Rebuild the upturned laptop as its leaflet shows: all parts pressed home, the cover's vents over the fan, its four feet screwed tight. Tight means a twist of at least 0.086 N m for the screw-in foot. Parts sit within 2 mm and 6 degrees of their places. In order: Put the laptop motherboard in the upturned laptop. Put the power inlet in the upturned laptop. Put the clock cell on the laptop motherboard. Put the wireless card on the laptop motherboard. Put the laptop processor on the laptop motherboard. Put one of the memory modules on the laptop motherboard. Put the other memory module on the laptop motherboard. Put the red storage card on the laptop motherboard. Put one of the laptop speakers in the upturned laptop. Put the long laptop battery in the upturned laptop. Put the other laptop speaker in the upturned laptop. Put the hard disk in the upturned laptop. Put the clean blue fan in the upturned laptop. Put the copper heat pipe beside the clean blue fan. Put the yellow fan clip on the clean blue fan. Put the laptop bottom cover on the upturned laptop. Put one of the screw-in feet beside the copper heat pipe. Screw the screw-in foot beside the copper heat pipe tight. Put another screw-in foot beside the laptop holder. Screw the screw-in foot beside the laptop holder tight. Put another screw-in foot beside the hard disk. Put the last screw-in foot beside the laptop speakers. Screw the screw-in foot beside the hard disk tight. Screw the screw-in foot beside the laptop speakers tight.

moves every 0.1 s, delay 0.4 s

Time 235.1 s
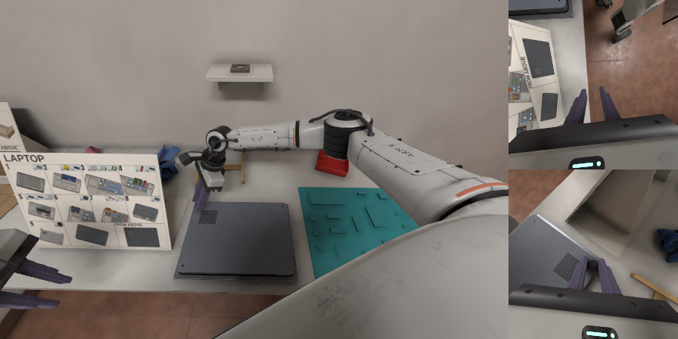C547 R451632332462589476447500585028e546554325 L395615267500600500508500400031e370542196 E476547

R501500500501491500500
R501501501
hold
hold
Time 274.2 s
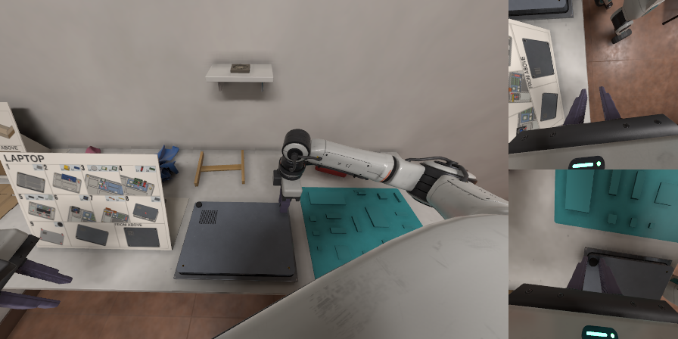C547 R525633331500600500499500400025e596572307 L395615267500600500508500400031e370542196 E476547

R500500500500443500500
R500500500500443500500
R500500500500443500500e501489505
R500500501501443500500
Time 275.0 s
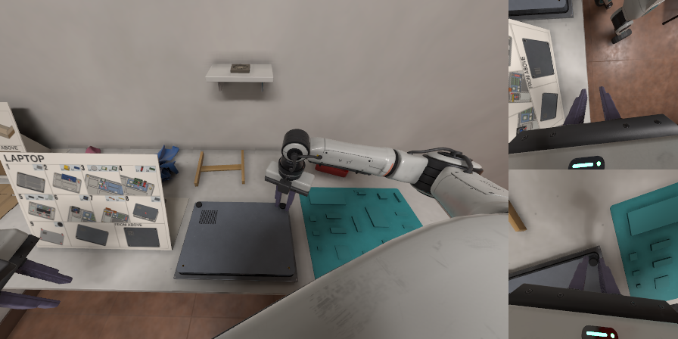C547 R525633331500600500593500464025e597566310 L395615267500600500508500400031e370542196 E476547

R501500501500443500500
R500500500500443500500
R500500500500443500500
R500500500499443500500
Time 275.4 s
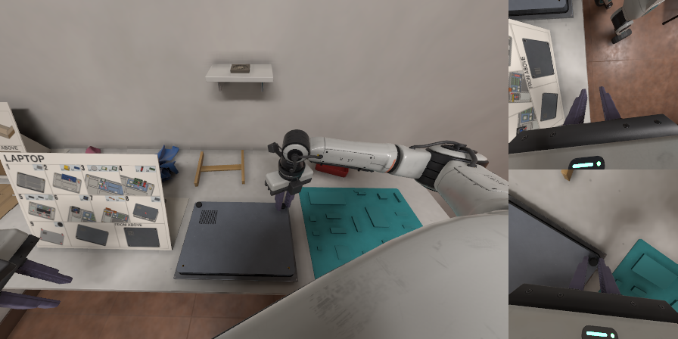C547 R525633331500600500588500548025e597563311 L395615267500600500508500400031e370542196 E476547

R500500500499443500500
R500500500500443500500
R500500500500443500500
R500500500500443500500
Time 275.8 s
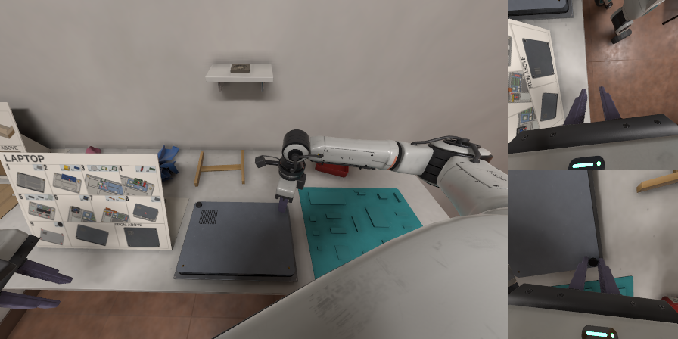C547 R525633331500600500520500598025e598561312 L395615267500600500508500400031e370542196 E476547

R500500500500443500500
R500499500500443500500e500492503
R500500500500443500500
R500500500500443500500
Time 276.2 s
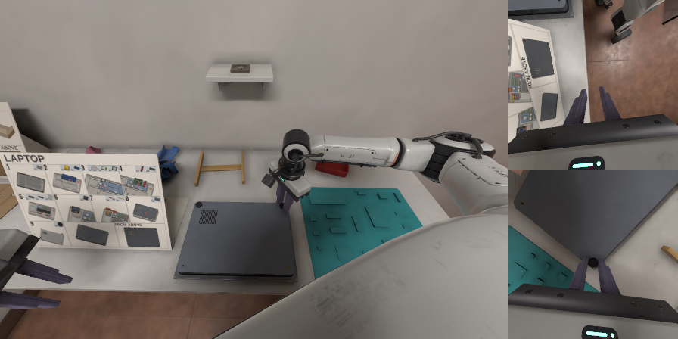C547 R525633331500600500439500579025e597559313 L395615267500600500508500400031e370542196 E476547

R500500500500443500500
R500500500500443500500
R500500500500446500500
R500500500500458500500
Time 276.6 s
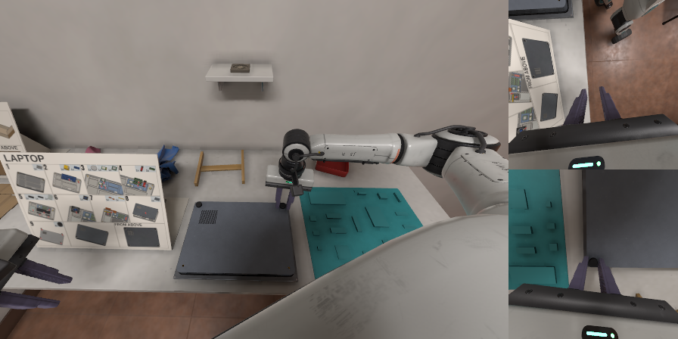C547 R525633331500600500400500504025e598556314 L395615267500600500508500400031e370542196 E476547

R500500500500472499500
R500500500500486499500
hold
hold
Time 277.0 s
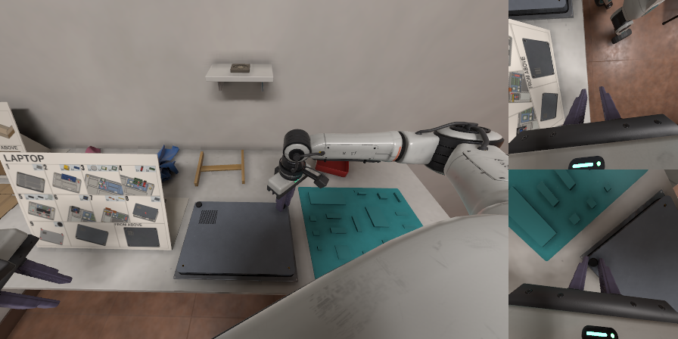C547 R525633331500600500431500428025e598554314 L395615267500600500508500400031e370542196 E476547

R500500500500500500492
hold
hold
hold
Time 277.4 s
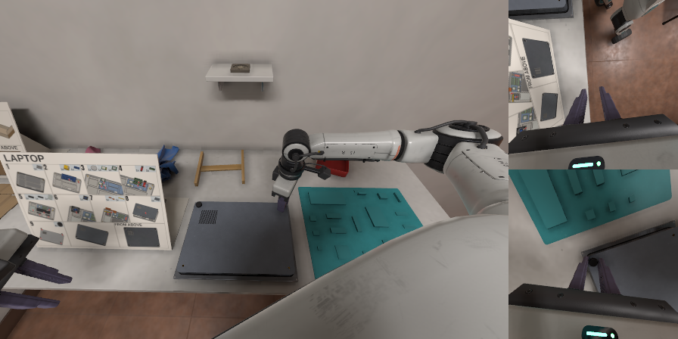C547 R525633331500600500452500412025e597554315 L395615267500600500508500400031e370542196 E476547

R500500500500500500492
hold
R500500500500504500492
R500500500500524500500
R500500500500546500500
R500500500500555500500
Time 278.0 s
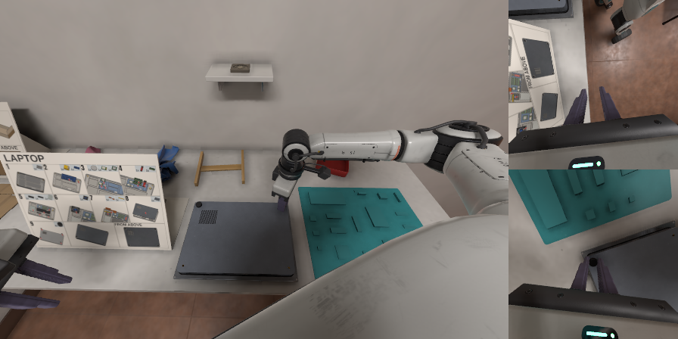C547 R525633331500600500452500412020e597554315 L395615267500600500508500400031e370542196 E476547

R500500500500556500500e501501499
R500500500500557500500
R500500500500557500500
R500500500500557500500
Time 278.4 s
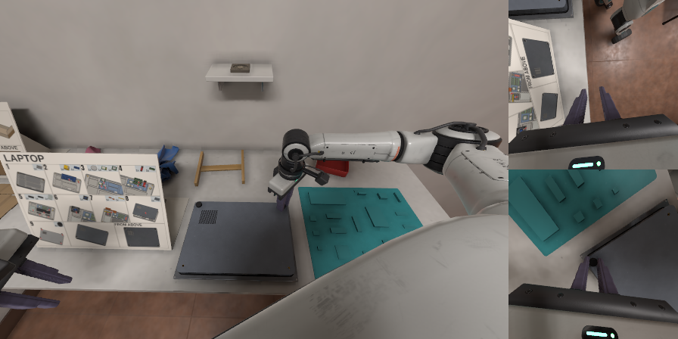C547 R525633331500600500424500435020e597555314 L395615267500600500508500400031e370542196 E476547

R500500500500557500500
R500500500500557500500
R500500500500557500500
R500500500500557500500
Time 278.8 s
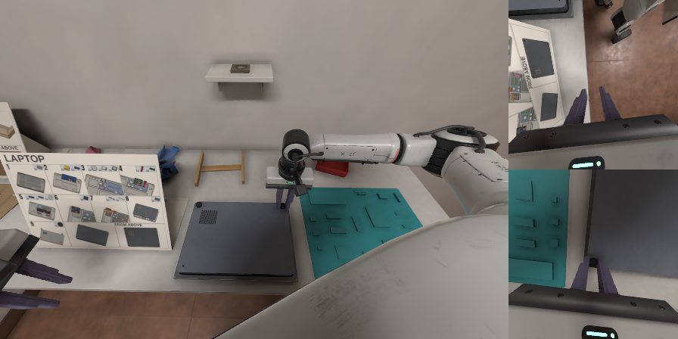C547 R525633331500600500401500515020e597557314 L395615267500600500508500400031e370542196 E476547

R500500500500557500500
R500500500500557500500
R500500500500557500500
R500500500500557500500e500503499
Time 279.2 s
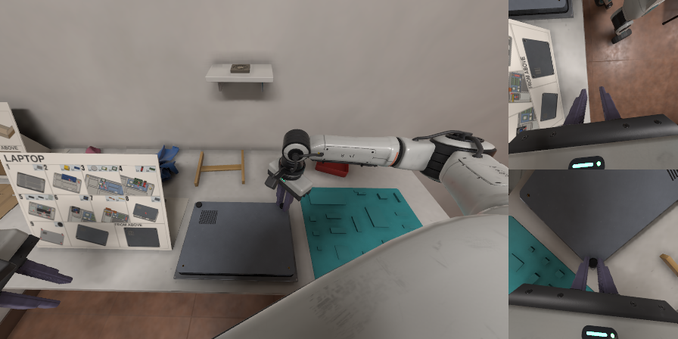C547 R525633331500600500447500585020e598559313 L395615267500600500508500400031e370542196 E476547

R500500500500557500500
R500500500500557500500
R500500500500557500500
R500500500500557500500
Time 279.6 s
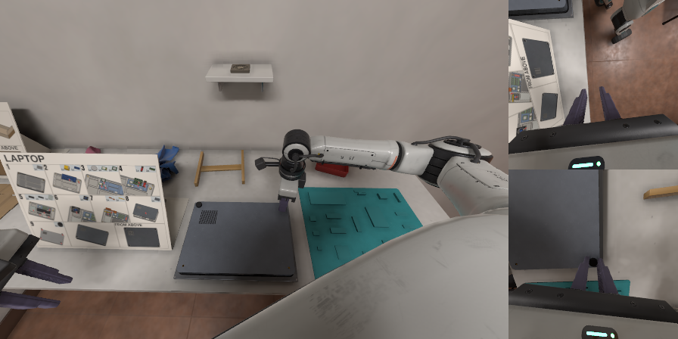C547 R525633331500600500530500595020e598562312 L395615267500600500508500400031e370542196 E476547

R500500500500557500500
R500500500500557500500
R500500500500557500500
R500500500500557500500
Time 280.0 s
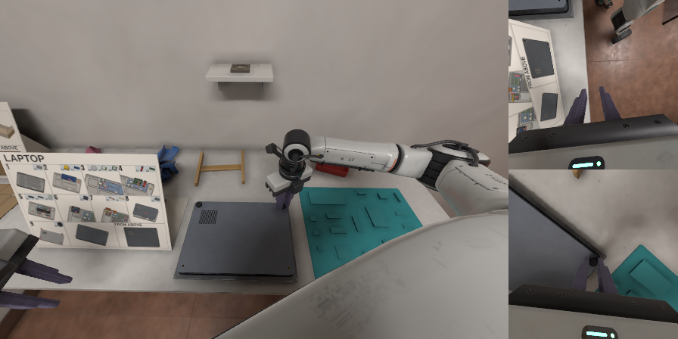C547 R525633331500600500592500539020e598564311 L395615267500600500508500400031e370542196 E476547

R500500500500557500500e499505498
R500500500500557500500
R500500500500554500500
R500500500500542500500
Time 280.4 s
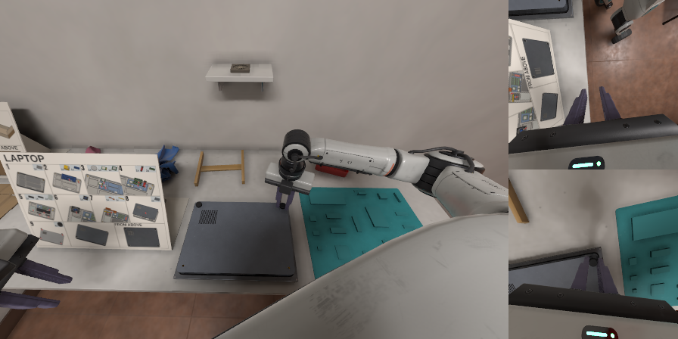C547 R525633331500600500589500455020e597567310 L395615267500600500508500400031e370542196 E476547

R500500500500528500500
R500500500500515500500
hold
hold
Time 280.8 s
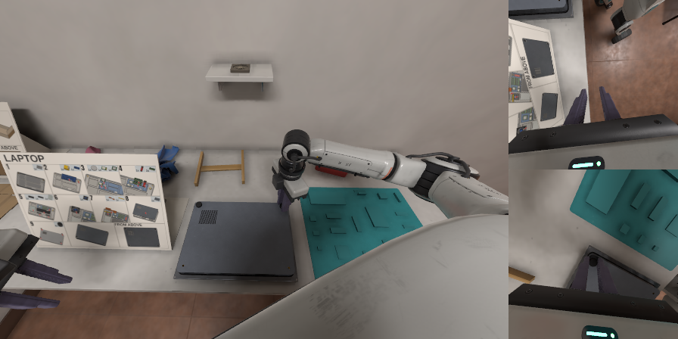C547 R525633331500600500525500403020e596570308 L395615267500600500508500400031e370542196 E476547

R500500500500500500514
R500500500500500500505
hold
hold
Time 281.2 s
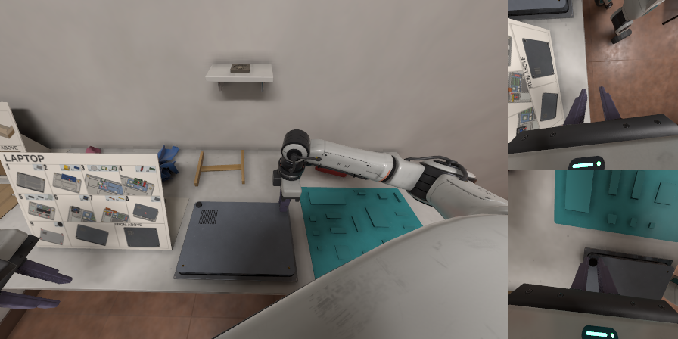C547 R525633331500600500498500400020e596571308 L395615267500600500508500400031e370542196 E476547

hold
hold
R500500500500496500500
R500500500500477500500
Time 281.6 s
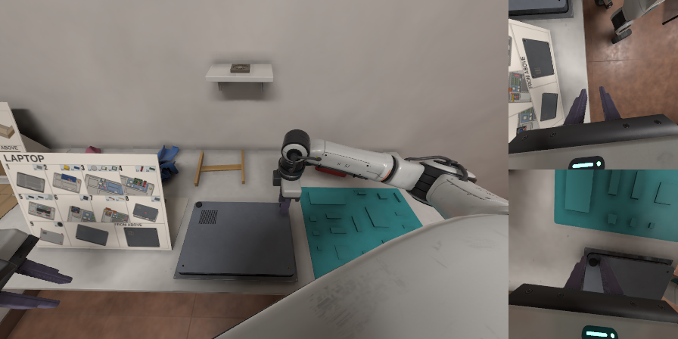C547 R525633331500600500498500400034e596571308 L395615267500600500508500400031e370542196 E476547

R500500500500458500500
R500500500500449500500
R500500500500448500500
R500499500500448500500
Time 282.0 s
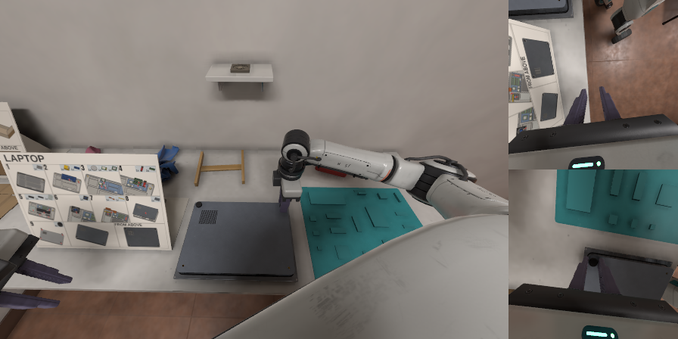C547 R525633331500600500505500400025e596571308 L395615267500600500508500400031e370542196 E476547

R500500500500447500500
R500500500500447500500
R500500500500448500500
R500500500500448500500
